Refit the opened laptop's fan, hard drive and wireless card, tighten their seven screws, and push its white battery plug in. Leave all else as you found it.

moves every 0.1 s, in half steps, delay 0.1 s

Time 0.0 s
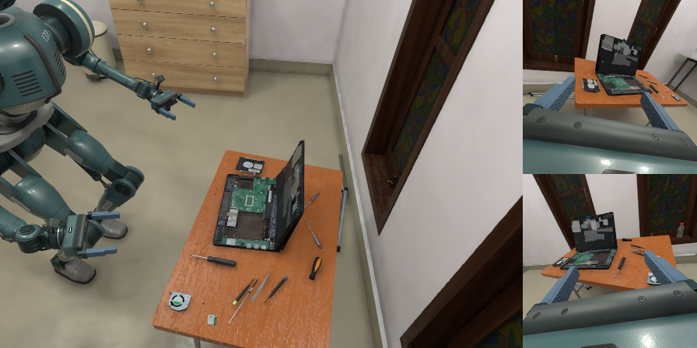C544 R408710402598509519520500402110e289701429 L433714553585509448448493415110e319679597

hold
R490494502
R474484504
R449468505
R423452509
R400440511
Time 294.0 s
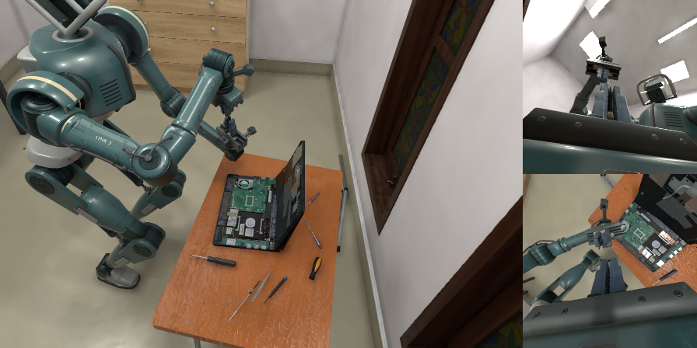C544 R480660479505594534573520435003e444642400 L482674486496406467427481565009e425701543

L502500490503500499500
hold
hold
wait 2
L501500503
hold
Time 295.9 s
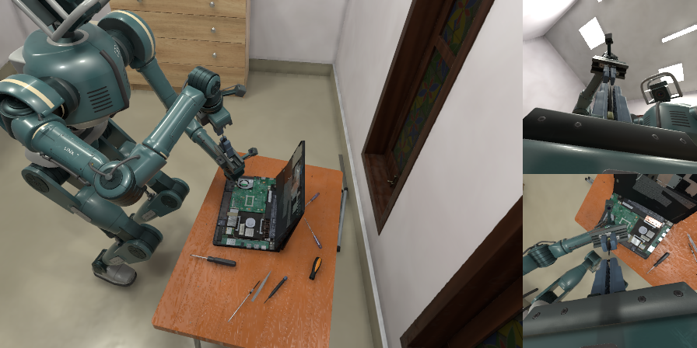C544 R473661451512594532558520421003e419642379 L478674455488406468442480579009e435700522

B500490447
B500492462
B500496480
hold
hold
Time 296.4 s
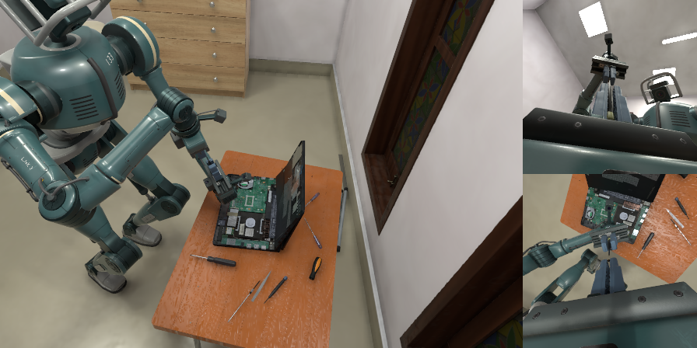C544 R466661432516594530546520413003e405642370 L470674436484406470454480586009e438700510

hold
hold
L500500500500502500500
R502502501 L500500500503512503500
R503504503 L500500500505526509500
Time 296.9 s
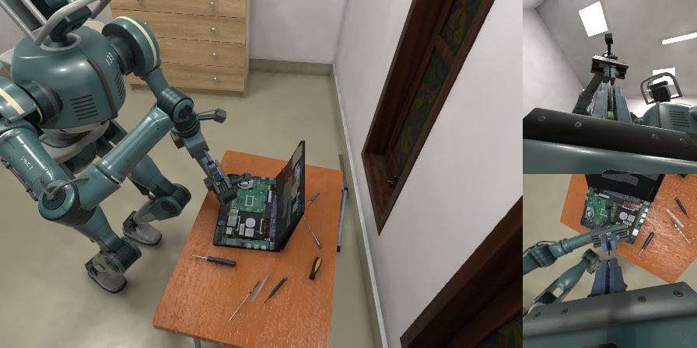C544 R466661432516594530546520414003e405642371 L471674437484406469457479588009e438700511

R505508504 L500500500509542515500
R505510504 L500500500510554518500
R503508503 L500500500508550517500
R501504503 L500500500506536511500
L500500500504518506500
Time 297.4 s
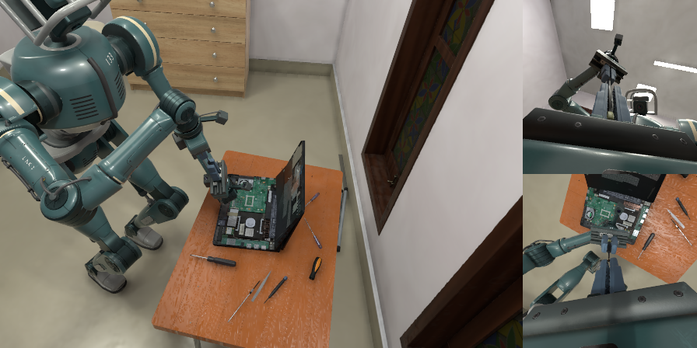C544 R467663433516594530546520414003e406643371 L471674437484406470496470595009e440699512

R500502500
hold
L500500500500500500500
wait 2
R500502500
hold
R502504501
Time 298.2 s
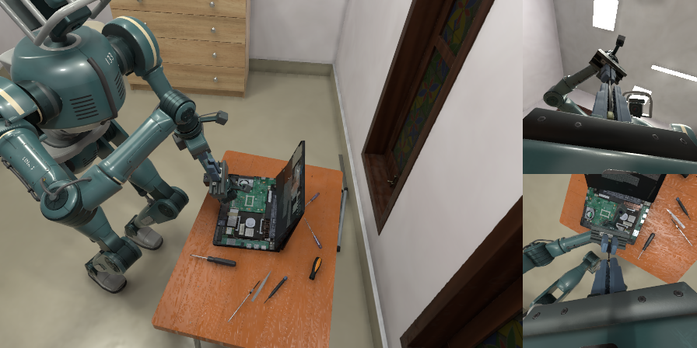C544 R467664433516594530546520414003e406643371 L471674437484406469499469595009e440699512

hold
hold
hold
R497498501502504501500
R497498501501508503500
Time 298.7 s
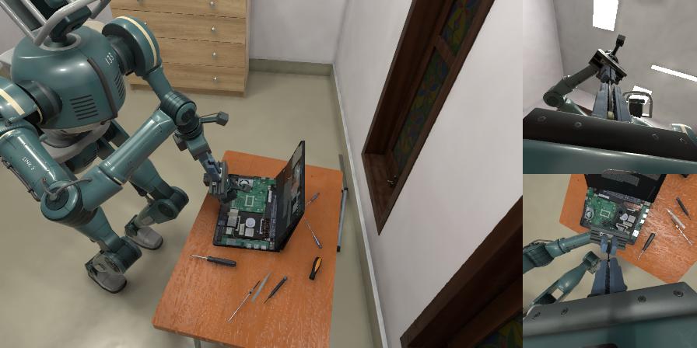C544 R467664434516594530545520413003e406643371 L471674437484406469499469595009e440699512

R500498500500502500500
R502500501498494499500
hold
hold
hold
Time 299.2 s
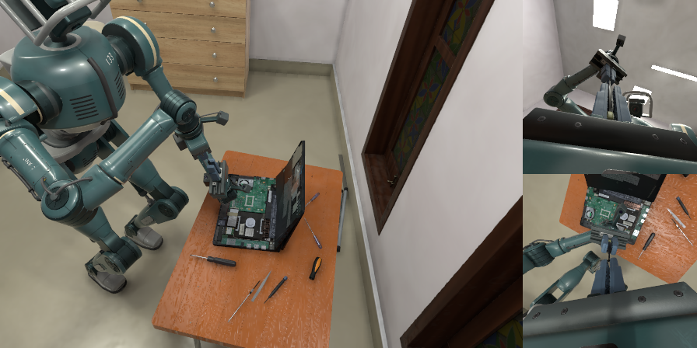C544 R467664434516594530546520413003e406643371 L471674437484406469499469595009e440699512

R500500500501500498510
hold
R500502500500500500500
hold
R500500500
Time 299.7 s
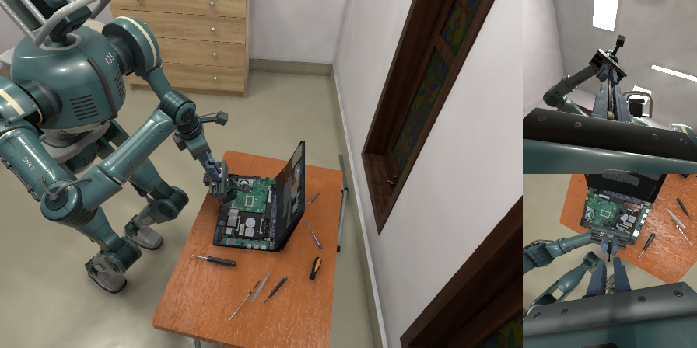C544 R467664434516594530546520413013e406643371 L471674437484406469499469595009e440699512

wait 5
L501506503
L503512503502502501500
L510518498506508507500
L519516487509516513500
L534504465521532525500
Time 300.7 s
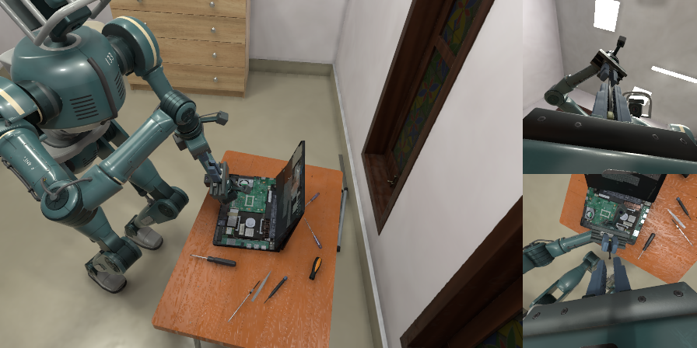C544 R467664434516594530546520414013e406643371 L472677436486406468504467594009e441699511

L546492444533548537500
L552484425544560553500
L555484413548566564500
L551492413548566573500
L544506419548562577500e541476525
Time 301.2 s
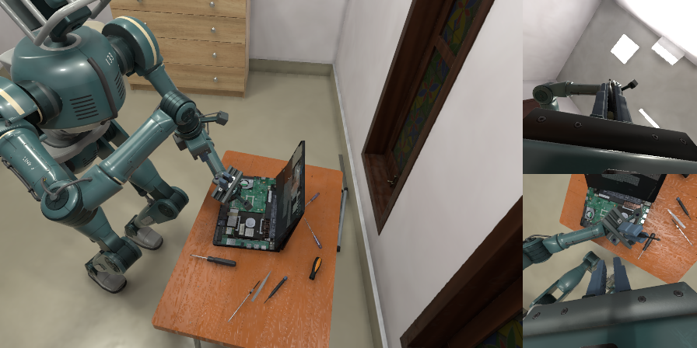C544 R467664434516594530546520414013e406643371 L484674419501419442562455564009e448695513

L538520427548556583500e543474531
L533530434549550586500
L527544442550542589500
R498498499 L522554453548534592500
R497490497 L515566467549524595500
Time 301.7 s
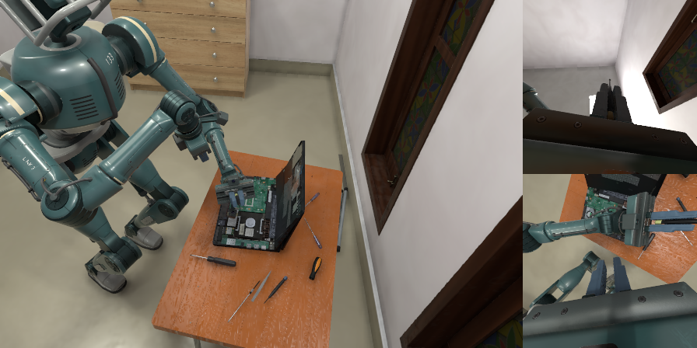C544 R467664434516594530546520413013e406643371 L493681401515458410599505514009e459687520

R496480494 L512574479551516596500
R493474492505494498500 L509582495551506596500
R487478494513484495500 L508588510551496596500
R483506508528470487500 L503594528553486595500
R478540523544460481500 L500594544555476591500
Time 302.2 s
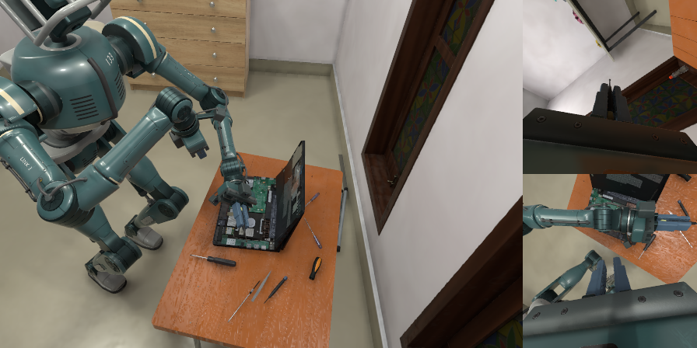C544 R465659432516591537553524419013e402645368 L495702399519517403563573526009e467678525

R476578533558456469500 L496592562556466585500e486516511
R474598537565462459500 L496588580556456579500e491510509
R475612530564480452500 L497582598559446573500e498500508
R478614519556502449500 L494576609561440568500e502496505
R482618501540524452500 L490562623562434557500e506494505
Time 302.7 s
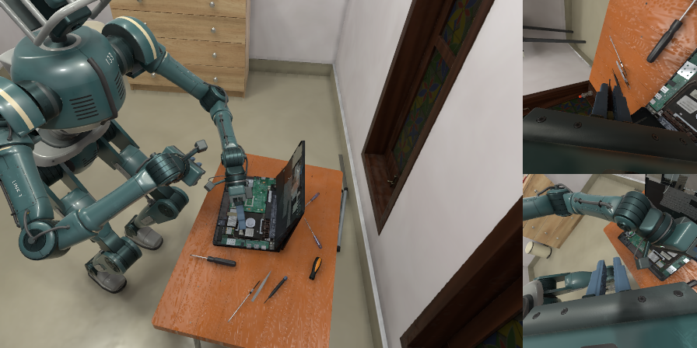C544 R459682441524552582583533455013e375680369 L494725419515574435486567573009e465680527

R482624487523540460500 L488552631563428549500e506492505
R481630474502550472500 L488542633563428540500e505492502
R476630465483554484500 L487534624558436533500e504494500
R471622463472552494500e403516528 L488534598545450523500
R469604466467544500500e423518538 L492534565531466514500
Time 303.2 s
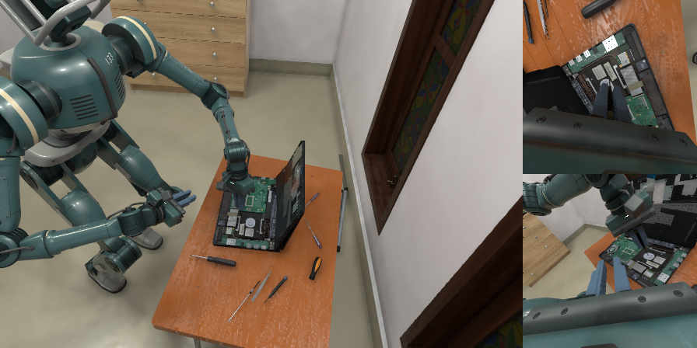C544 R454714435566534567567513427013e342693378 L491736451504599489425510566009e466679529

R474576470472532505500 L496532533516484507500
R481552478480520506500 L499524511
R492526488489510504500 L500512500501500498500
hold
R501502498497500501500 L501500498500500500500
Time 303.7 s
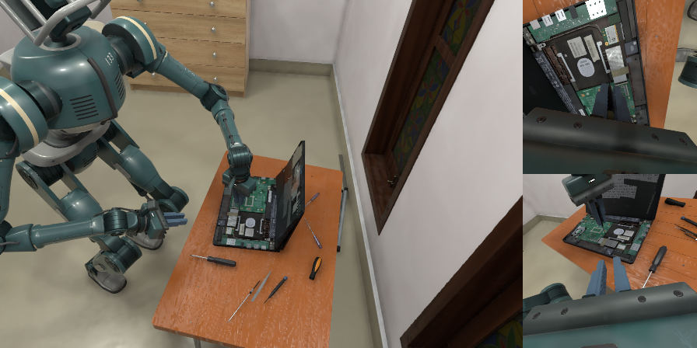C544 R449729430577546544550500413013e334696385 L490742457500600500418500558009e465680528

hold
hold
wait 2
R501500503
hold
hold
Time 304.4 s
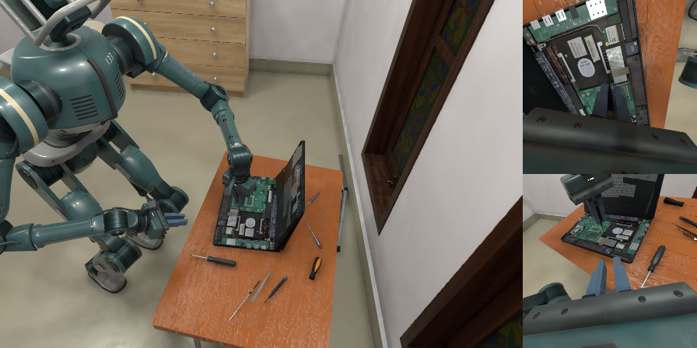C544 R449729430576547544550500413013e334697386 L490742457500600500418500558009e465680528

hold
Le507490503
Le522470506
Le532456506
Le534450502
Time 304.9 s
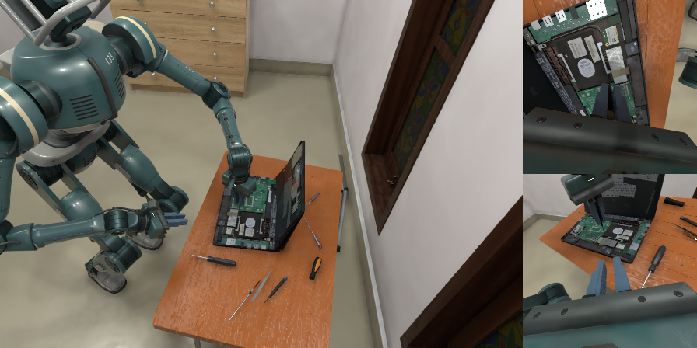C544 R449729430576547544550500413013e334697386 L490742457500600500418500558009e469675528

Le531450499
Le528448495
Le526450492
Le525448489
Le521450488
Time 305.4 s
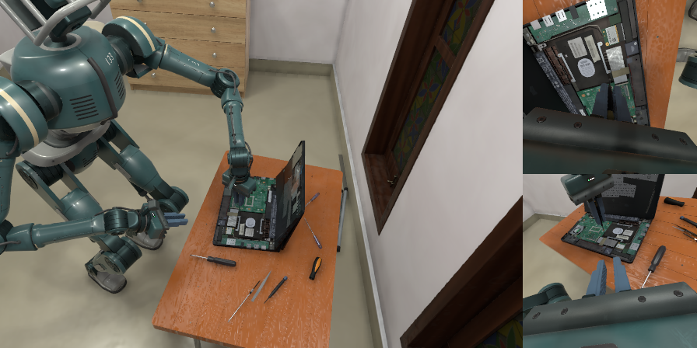C544 R449729430576547544550500413013e334697386 L490742457500600500418500558009e477662527

Le520446485
Le517446482
Le514448478
Le512450475
Le510450469
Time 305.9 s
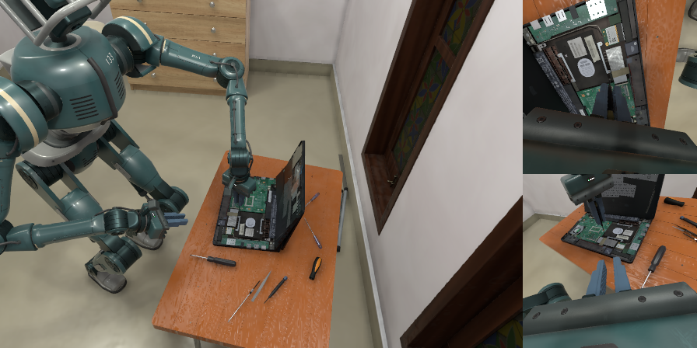C544 R449729430576547544550500413013e334697386 L490742457500600500418500558009e481649521

L500500500e507450466
Le503466479
hold
L499500502
hold
hold
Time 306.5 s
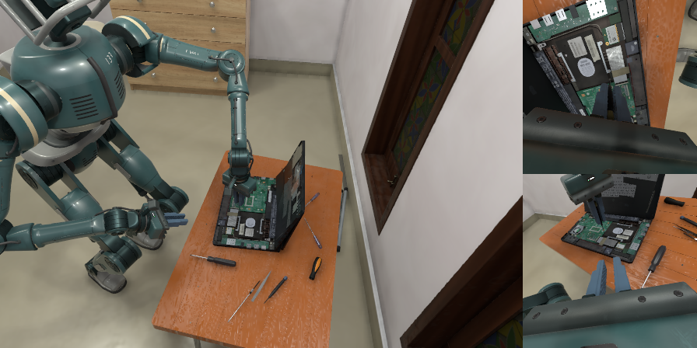C544 R449729430576547544550500413013e334696386 L490742457500600500418500558009e482642517

L498504495500476500500
L499508488500452500500
L498510486500440500500e498506481
L497508488498444499500
L499504493498464499500
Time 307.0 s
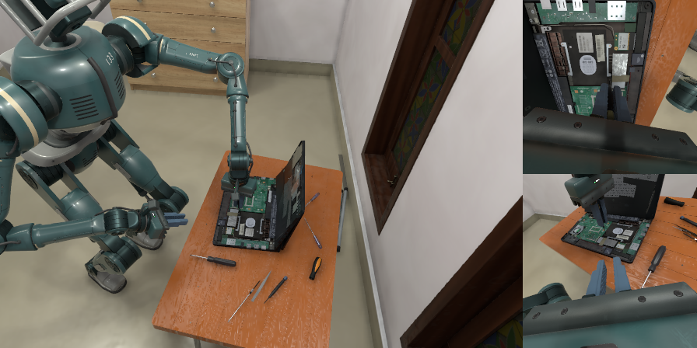C544 R449729430576547544550500413013e334697386 L490744455500600500403500524009e481643514

L499502497
hold
hold
L500506500
L500514500
L500512500
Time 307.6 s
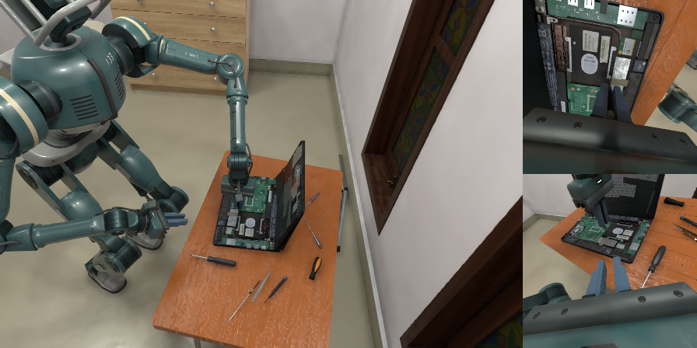C544 R449729430576547544550500413013e334697386 L489745454500600500402500518009e481644514

L501506498
L500502500
L500502500
hold
hold
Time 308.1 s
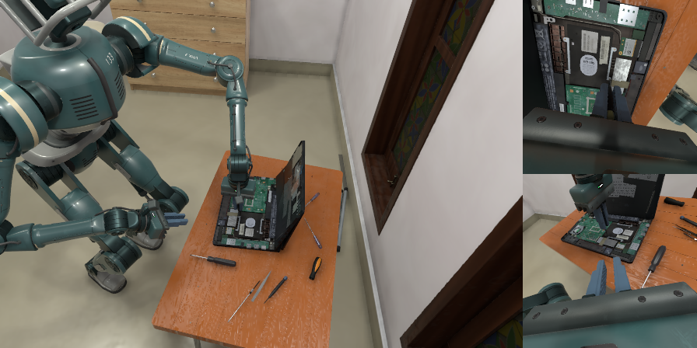C544 R449729430576547544550500413013e334697386 L490746454500600500402500518009e481645513

hold
hold
L499500502
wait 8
L500502500
R500504500 L500504500
L500504500
hold
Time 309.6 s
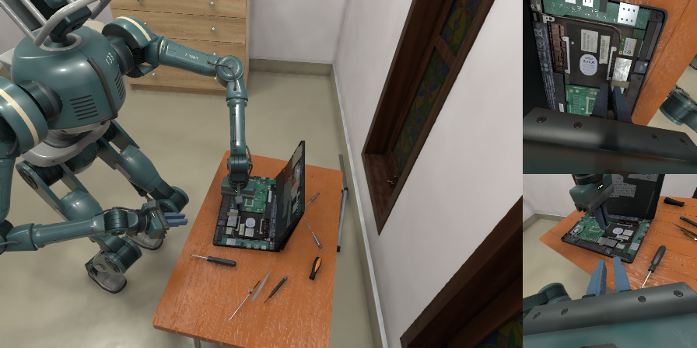C544 R449729430576547544550500413013e334697386 L490747455500600500402500518009e481646513

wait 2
R500502500
L500502500
Re501506498 Le501504498
hold
L500502500
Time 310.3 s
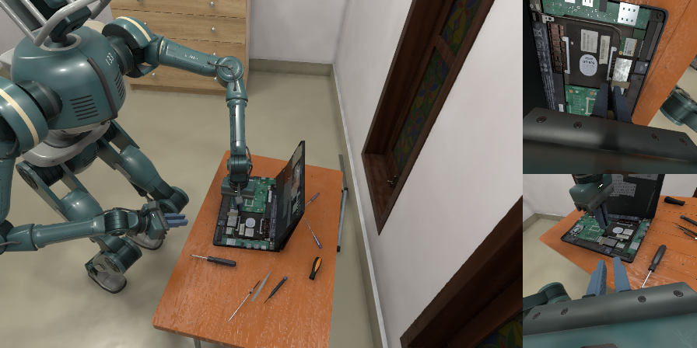C544 R449730430576547544550500413013e334698385 L490747454500600500402500518009e481646513

R500500500
hold
hold
L500502500500506500500
L500502500500516500500
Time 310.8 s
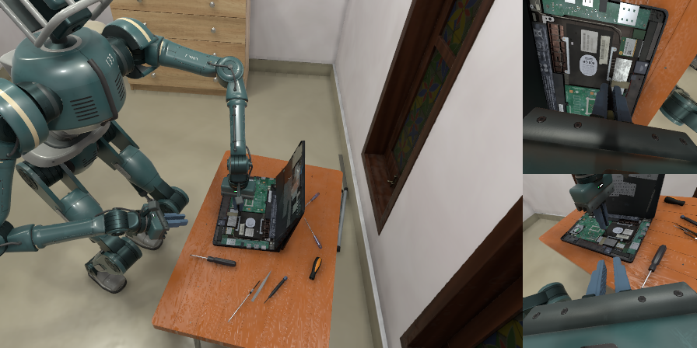C544 R449730430576547544550500413013e334698385 L490747454500600500402500519009e481646513

L500502500500526500500
L498502499500532500500
L498502499500538500500
L497502501500544500500
L499502502502550501500
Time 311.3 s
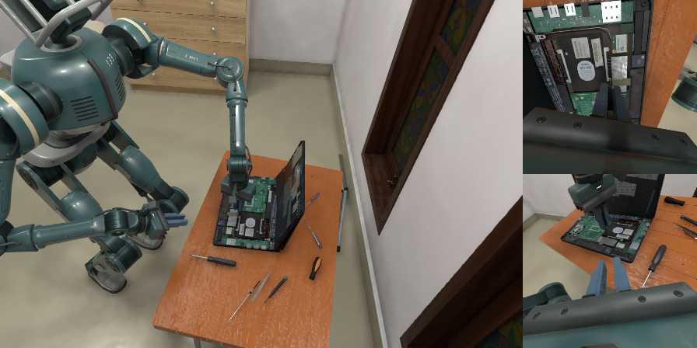C544 R449730430576547544550500413013e334698385 L489747454500600500412500548009e481646514

L500502500502554501500e499498497
L500502500500558500500
L500502500500558500500
L500502500500554500500
L500502500500546500500e501496494
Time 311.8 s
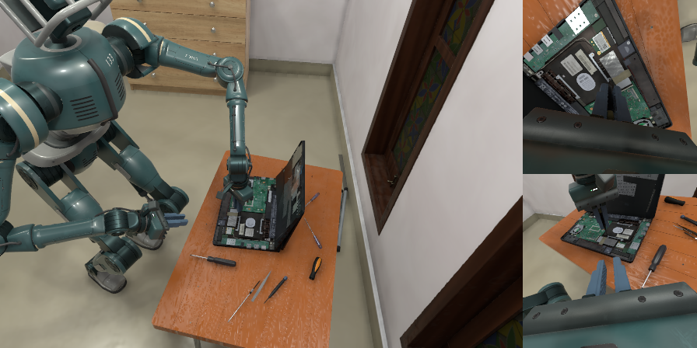C544 R449730430576547544550500413013e334697385 L489747455500600500446500584009e481646514

L500502500500530500500
L498502499500514500500
hold
hold
hold
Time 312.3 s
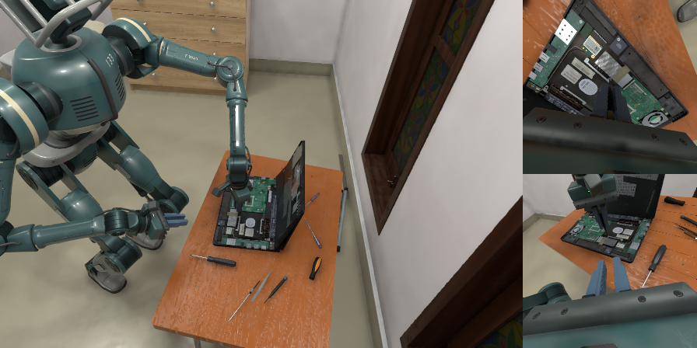C544 R449730430576547544550500413013e334698385 L489747455500600500459500591009e481646513

hold
hold
L500502500500522500500
L500502500500546500500
L500502500500568500500
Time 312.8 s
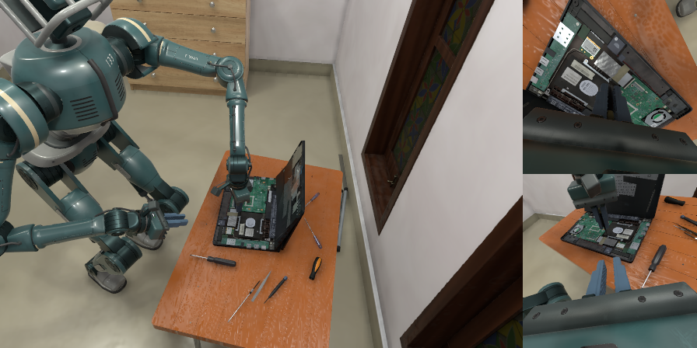C544 R449730430576547544550500413013e334698385 L489747455500600500474500596009e481646513

L499502502500582500500
L499502502502600501500e500498496
L499502502502612501500
L499504502502618501500
L499504502500620500500e500500500
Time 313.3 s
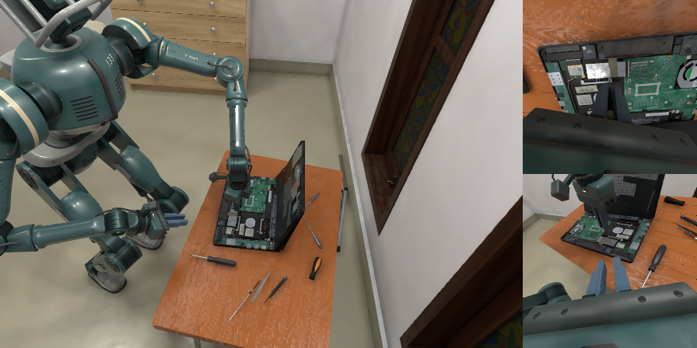C544 R449730430576547544550500413013e334698385 L489747455500600500559500581009e481646514

L499504502500622500500
L499504502502622501500
L502504501502620501500e499502497
L502504501502620501500
L500504500502620501500
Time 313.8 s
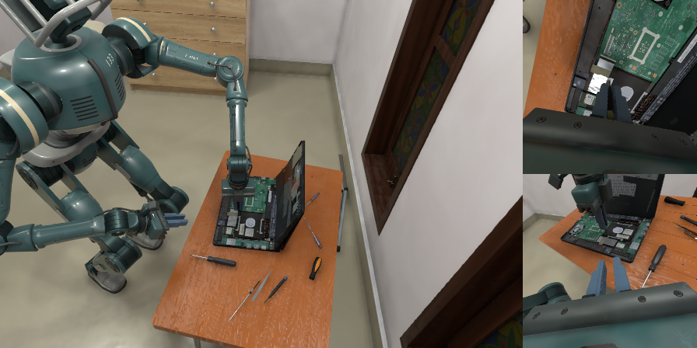C544 R449730430576547544550500413013e334697385 L489747455500600500599500485009e481646514

L499504502500622500500e501500498
L499504502500620500500
L500504500502622501500
L500504500502622501500e499502497
L500504500502620501500
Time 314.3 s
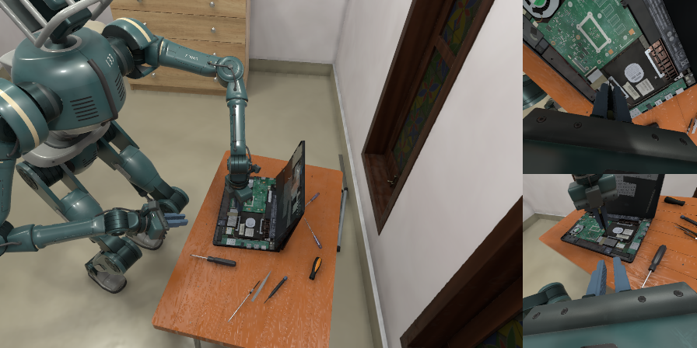C544 R449730430576547544550500413013e334698385 L490747455500600500533500405009e481646514

L500504500500620500500
L500504500502622501500e499500497
L500504500502620501500
L500504500502620501500
L500504500500622500500e499500502
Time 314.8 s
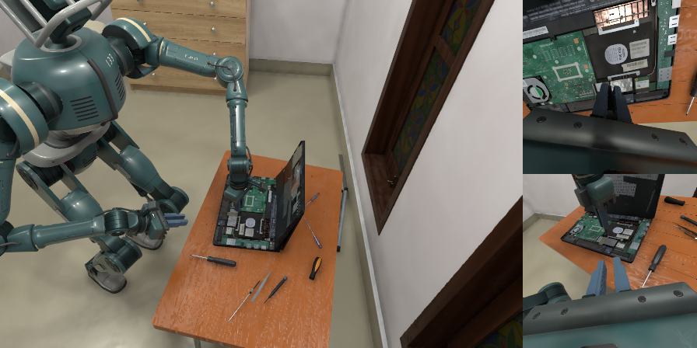C544 R449730430576547544550500413013e334698385 L490747454500600500432500427009e481646513

L500502500500612500500
L500500500500572500500
L500496500
L499494502
L500492500
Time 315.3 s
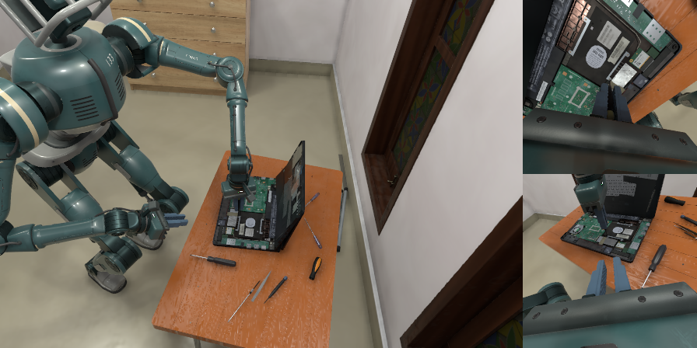C544 R449730430576547544550500413013e334697385 L490747455500600500404500472009e481646514

L500494500
hold
hold
hold
L501498494500498500500
L500494487500494500500
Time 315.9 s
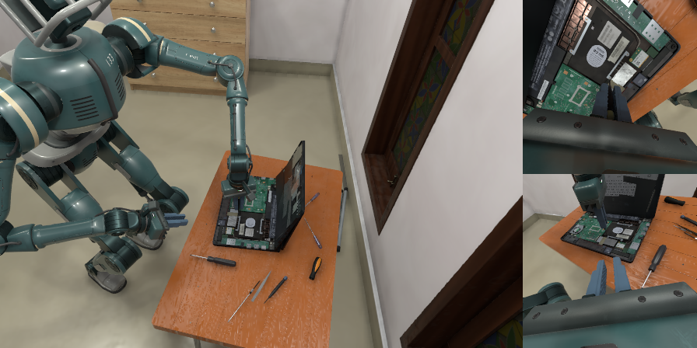C544 R449730430576547544550500413013e334697385 L490746454500600500404500471009e481645514

L498494471500484500500
L496496456500474500500
L494500447500468500500e489506447
L495502445500468500500e486508449
L498504457501476498500
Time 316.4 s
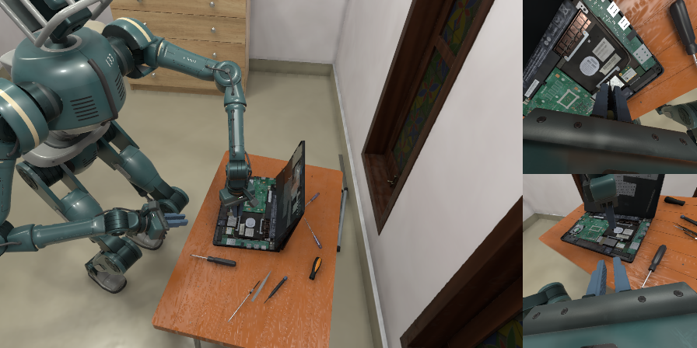C544 R449730430576547544550500413013e334698385 L489745443500600500413500451009e479647504

L498510475500484500500
L501510489
L502508496
hold
L500502500
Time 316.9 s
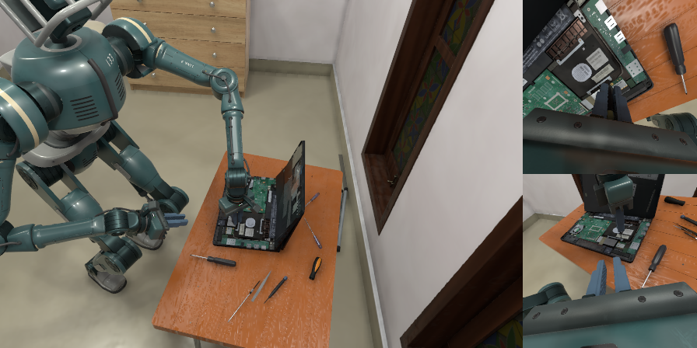C544 R449730430576547544550500413013e334697385 L488747440500600500417500445009e477649501

hold
hold
L498502499
L498504499
hold
L500502500
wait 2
L498500499
